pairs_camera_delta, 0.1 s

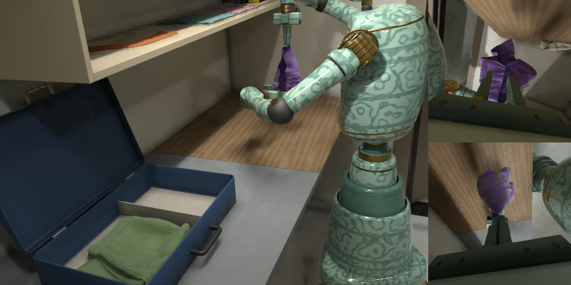R 316 -437 1807, 2 97 23, 89 9 -44, 2. L 294 -215 1834, 71 -16 68, -70 -20 69, 30. Base. Camera 748, -9 -92 -39

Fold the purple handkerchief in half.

R: position x=+0 y=+0 z=+0 rotation rx=-0.1 ry=+0.0 rz=+0.0 grip=-2 | L: position x=-4 y=-3 z=+12 rotation rx=+2.9 ry=+5.5 rz=+1.1
